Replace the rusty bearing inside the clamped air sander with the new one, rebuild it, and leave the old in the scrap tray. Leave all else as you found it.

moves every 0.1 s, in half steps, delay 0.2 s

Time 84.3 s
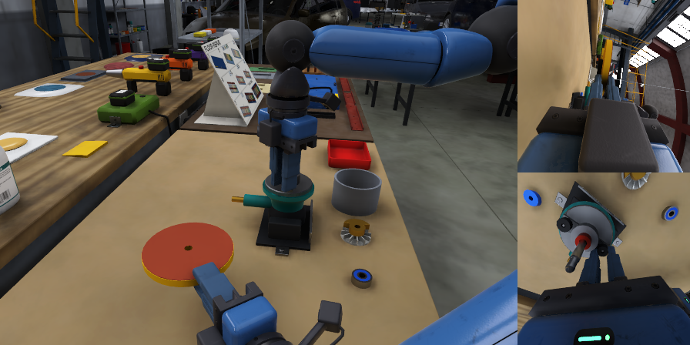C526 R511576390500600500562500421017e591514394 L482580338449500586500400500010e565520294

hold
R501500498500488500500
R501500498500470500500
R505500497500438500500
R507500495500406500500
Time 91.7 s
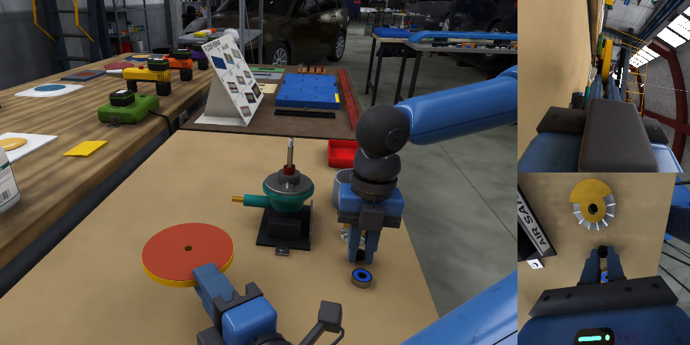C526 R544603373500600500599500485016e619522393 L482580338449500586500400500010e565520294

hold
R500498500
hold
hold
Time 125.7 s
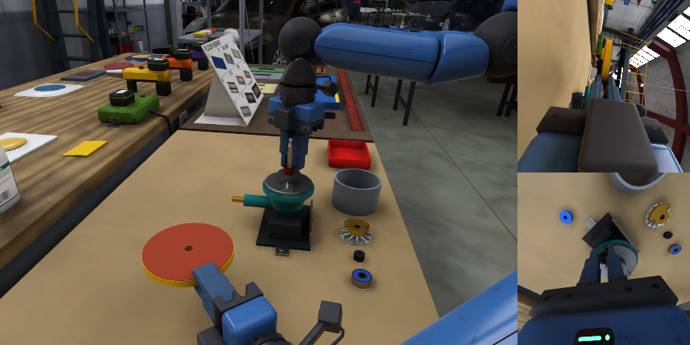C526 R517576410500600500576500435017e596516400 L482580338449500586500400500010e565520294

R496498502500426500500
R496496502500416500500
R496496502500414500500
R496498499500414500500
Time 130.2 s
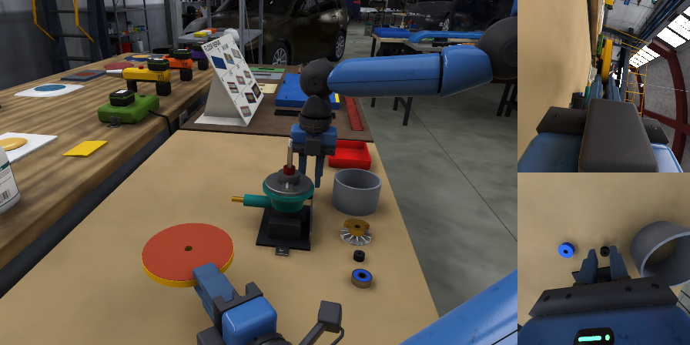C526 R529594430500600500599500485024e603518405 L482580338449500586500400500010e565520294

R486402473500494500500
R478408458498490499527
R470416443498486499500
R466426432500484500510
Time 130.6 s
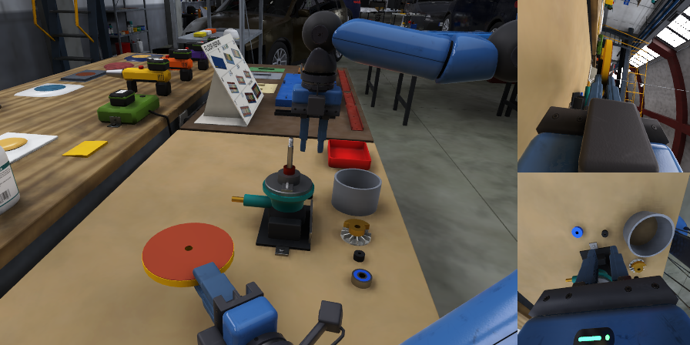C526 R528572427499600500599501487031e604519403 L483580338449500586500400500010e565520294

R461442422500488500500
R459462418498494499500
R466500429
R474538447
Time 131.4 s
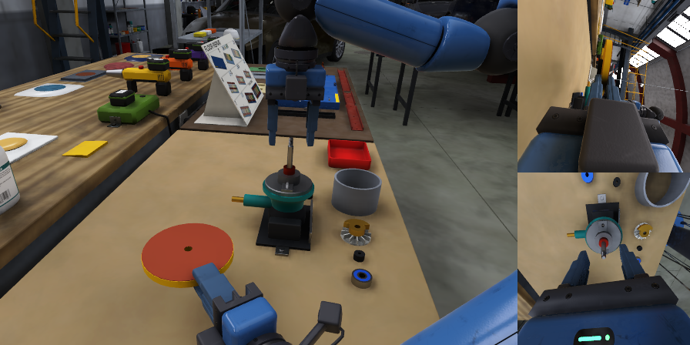C526 R514562400500600500600500498056e593515397 L482580338449500586500400500010e565520294

R502540501
R502526501
R500512500
R500502500502500501460
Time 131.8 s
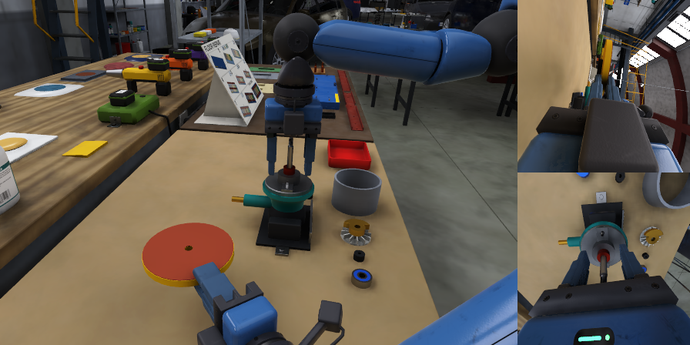C526 R514575400500600499600500498056e594516397 L483580338449500586500400500010e565520294

R500500500502500501460
R503502500500500500460
R503502500500500500460
R500500500500500500460
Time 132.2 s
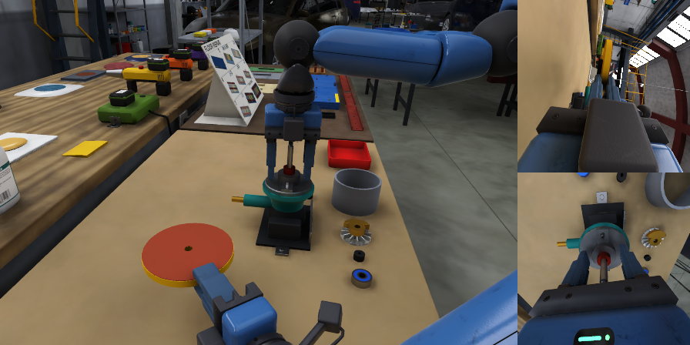C526 R514577400499600500600501498052e594516397 L482580338449500586500400500010e565520294

R500500500
hold
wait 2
R500482500
R500462500
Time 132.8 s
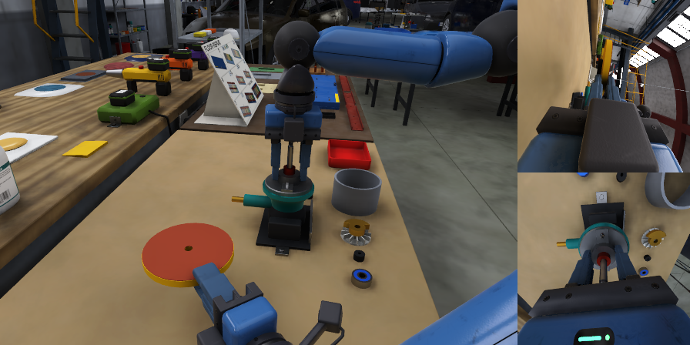C526 R514577400500600500600500498040e594516397 L482580338449500586500400500010e565520294

R500442500
R500428500
R500422500
R502424504
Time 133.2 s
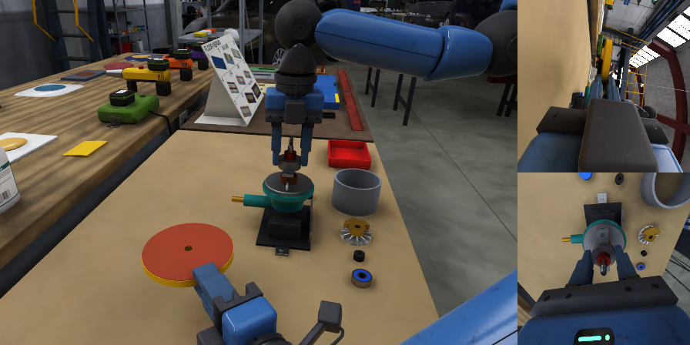C526 R514567400499600500600501498040e594516397 L482580338449500586500400500010e565520294

R503436521
R503454542
R504486569
R506514589
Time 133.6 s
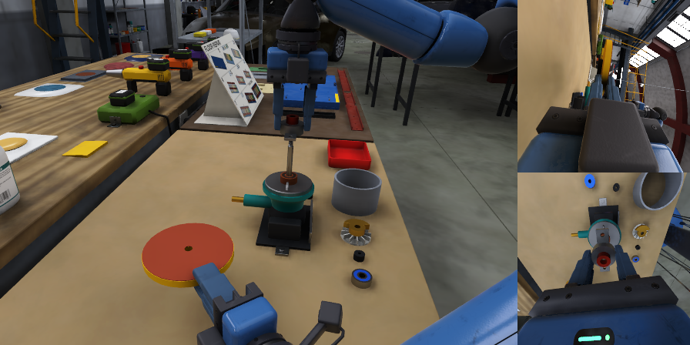C526 R515552403499600500600501498040e592515398 L482580338449500586500400500010e565520294

R507532585
R506540570
R505542562
R504540556
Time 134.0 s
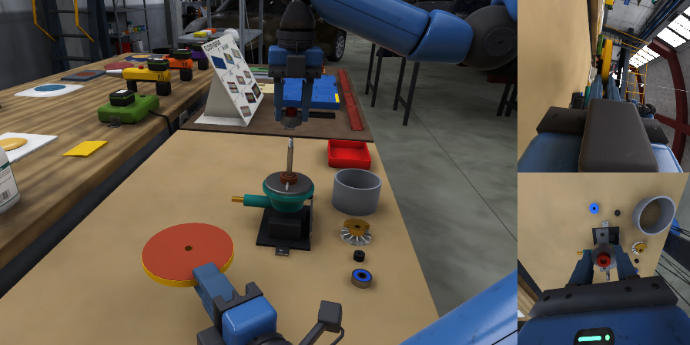C526 R516556421500600499600500498040e592514403 L482580338449500586500400500010e565520294

R503540555
R504542556
R504542556
R504542556
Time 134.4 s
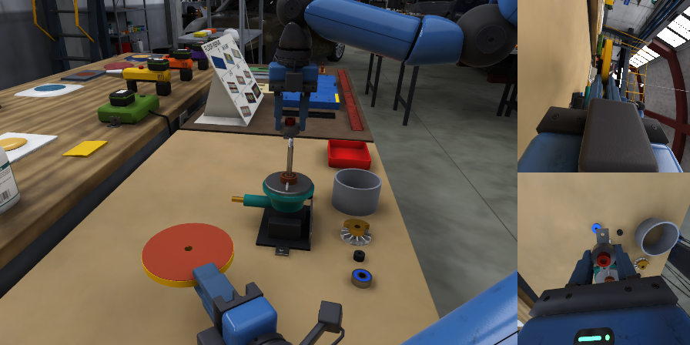C526 R516565434500600500600500498040e592514408 L482580338449500586500400500010e565520294

R504540554
R504540548
R503540539
R504540532
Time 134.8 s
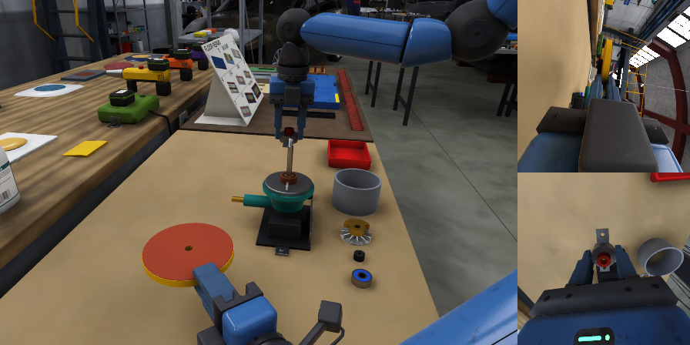C526 R517575446500600500600500498040e591512413 L482580338449500586500400500010e565520294

R502540525
R502540520
R501540514
R502540510
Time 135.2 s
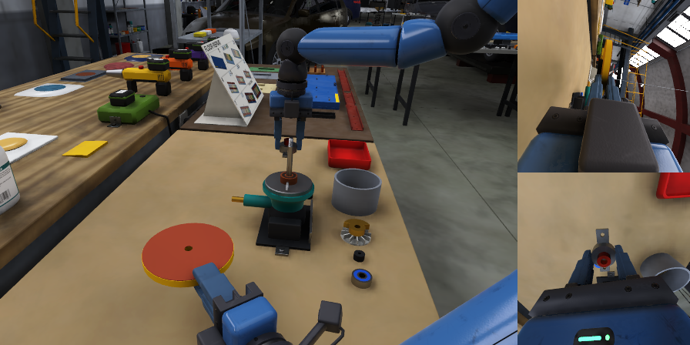C526 R518585453500600500600500498040e588510417 L482580338449500586500400500010e565520294

R500540506
R500540503
R502538501
R500534500
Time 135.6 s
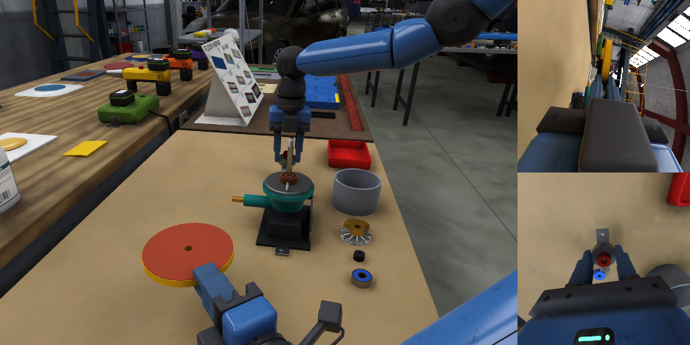C526 R518594455500600500600500498040e585507419 L482580338449500586500400500010e565520294

R500526500
R500518500
R500510500
R500502500500500500511
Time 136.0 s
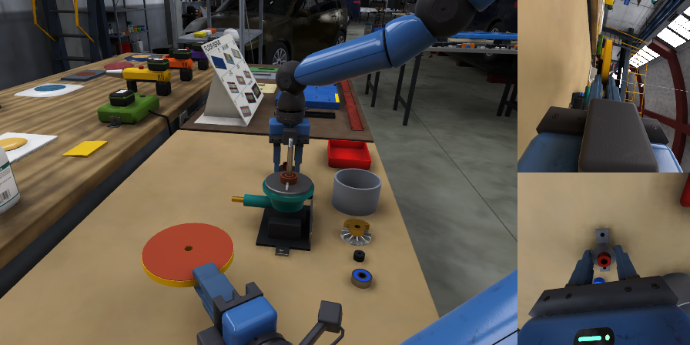C526 R518601455500600500600500498040e580504422 L482580338449500586500400500010e565520294

R501500498
R501498498
hold
hold
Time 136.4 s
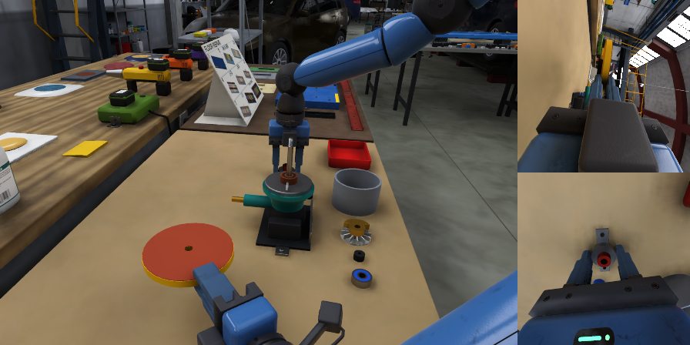C526 R518602455500600500600500498051e579503423 L482580338449500586500400500010e565520294

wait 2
R500480500
R500458500
R501434493
R500414482
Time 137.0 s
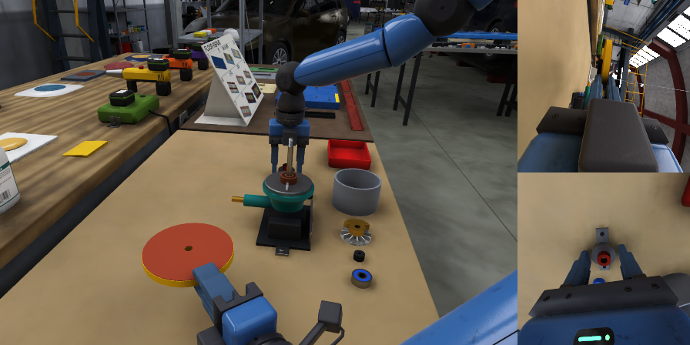C526 R518600455500600500600500498051e581504422 L482580338449500586500400500010e565520294

R500410460500502500500
R498416441498506499497
R495426425498508499500
R493434415498508499500
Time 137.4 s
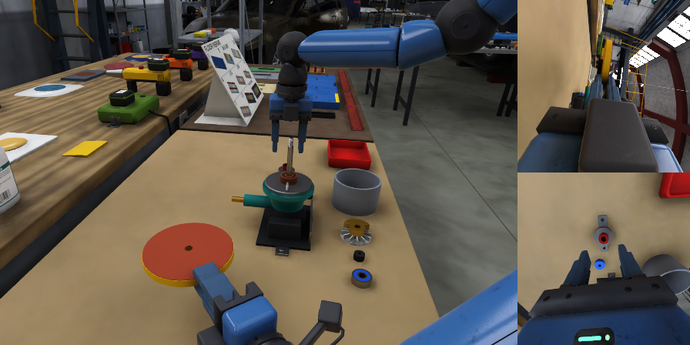C526 R518583451499600500600501497051e589511416 L483580338449500586500400500010e565520294

R493440413498508499500
R493440413500508500500
R494440411500508500500
R496440410498508499497
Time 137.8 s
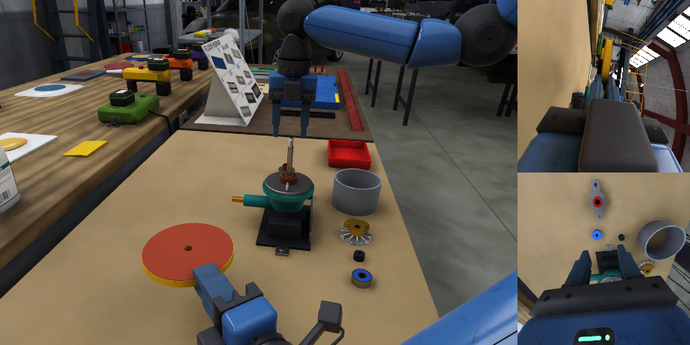C526 R516568433499600500600501491048e593514408 L482580338449500586500400500010e565520294

R494450405498506499500
R492468404
R494506421498502499500
R497542445
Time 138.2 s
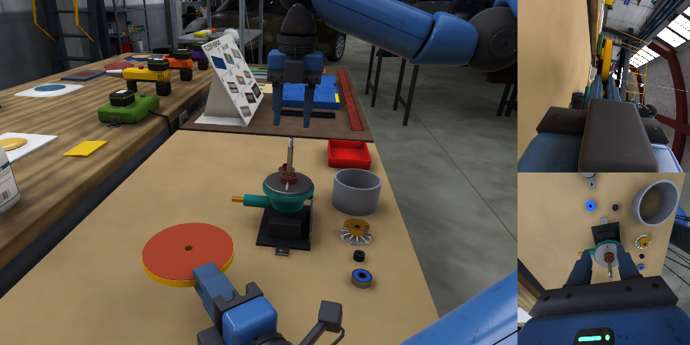C526 R515555413499600500599501485045e592515401 L483580338449500586500400500010e565520294

R499568473
R499580492
R500572500
R502556501
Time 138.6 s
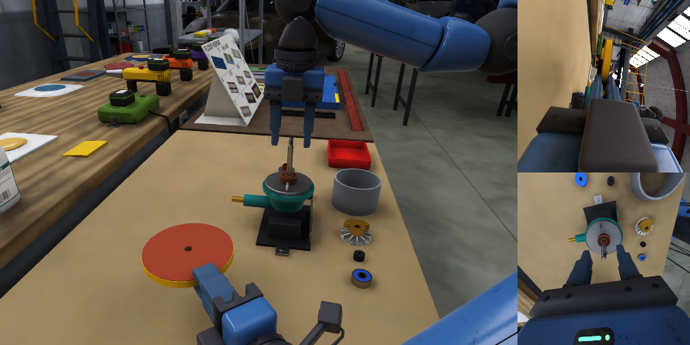C526 R514562400500600500599500485045e593515397 L482580338449500586500400500010e565520294

R502540501
R500526500
hold
R500502500500500500460
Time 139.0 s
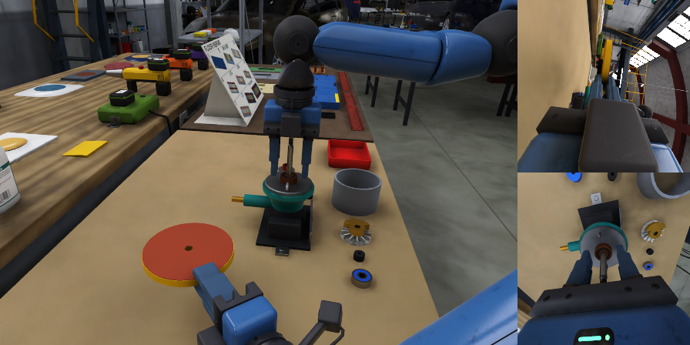C526 R514576400500600500599500485045e594516397 L482580338449500586500400500010e565520294

R500500500500500500460
R500500500500500500460
R500500500
hold
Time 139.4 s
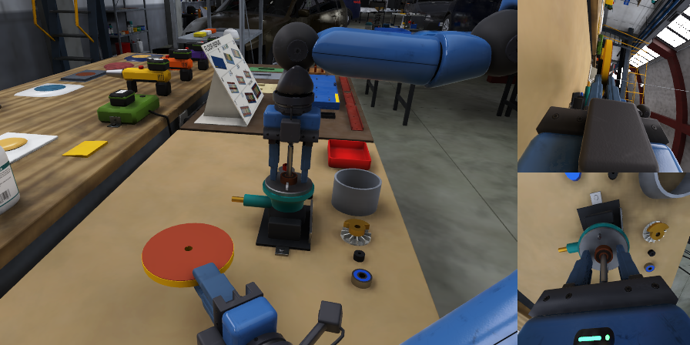C526 R514577400500600500599500485045e594516397 L482580338449500586500400500010e565520294

R500500500500500500466
hold
hold
hold
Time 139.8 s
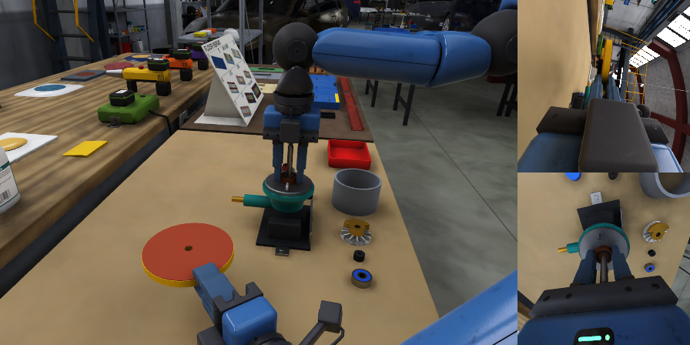C526 R514578400500600500599500485031e594516397 L482580338449500586500400500010e565520294

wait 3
R501480498
R503458500
R502440501
R500428500
R500420500
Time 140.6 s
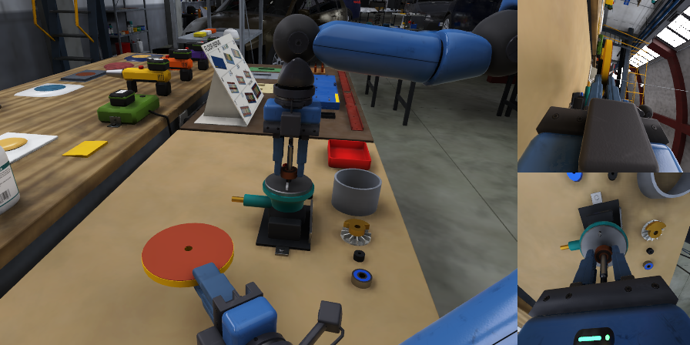C526 R514573400500600500599500485031e594516397 L482580338449500586500400500010e565520294

R503424503
R515440523500500500500
R526462546
R542492568
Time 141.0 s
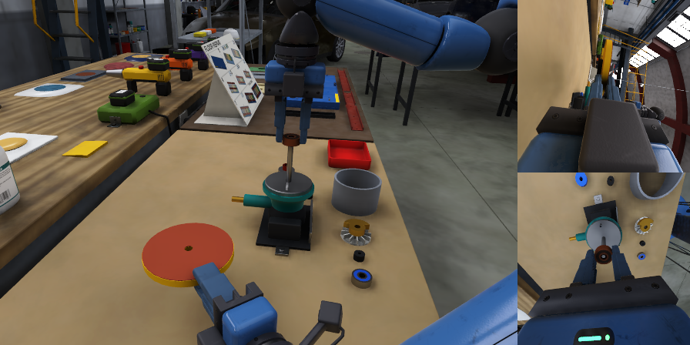C526 R515556400500600500599500485031e593515397 L482580338449500586500400500010e565520294

R551516583
R555530586
R554534585
R551534585
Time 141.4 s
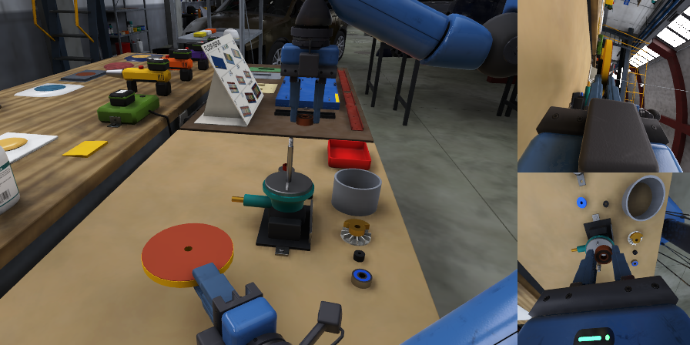C526 R523554414500600499599500485031e599517401 L482580338449500586500400500010e565520294

R549536584
R552536584
R552536584
R552536584
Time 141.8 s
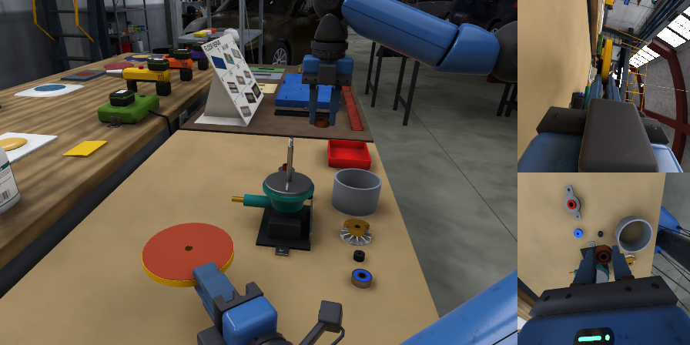C526 R534561433500600499599500485031e607519405 L483580338449500586500400500010e565520294

R552534587
R551534585
R552536584
R552534584
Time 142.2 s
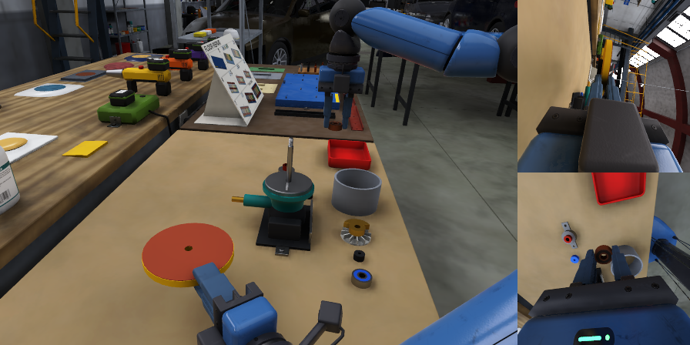C526 R546570452500600499599500485031e612520408 L483580338449500586500400500010e565520294

R549534584
R546540579
R541544566
R525540542
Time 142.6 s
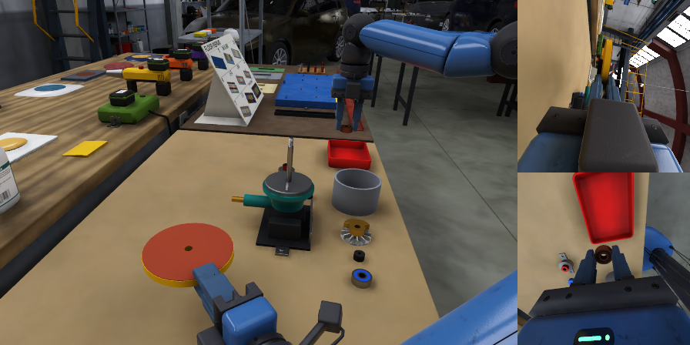C526 R558578471500600499599500485031e612519413 L482580338449500586500400500010e565520294

R510532519
R502516507
R502504501
hold
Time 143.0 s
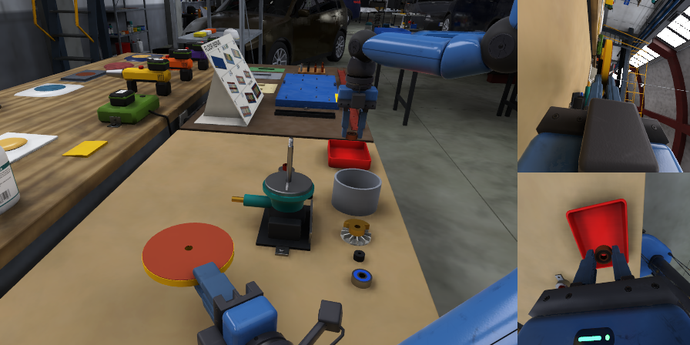C526 R564587481500600499599500485031e612518418 L483580338449500586500400500010e565520294

hold
R500512500
R499528502
R497540503
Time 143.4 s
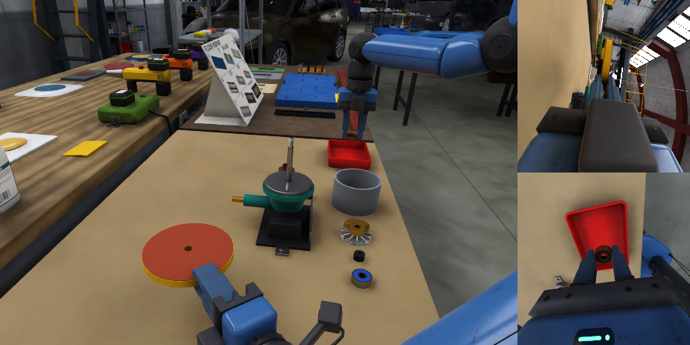C526 R564588482500600500599500485031e612518419 L482580338449500586500400500010e565520294

R496546505
R499538504
R500528503
R500520500
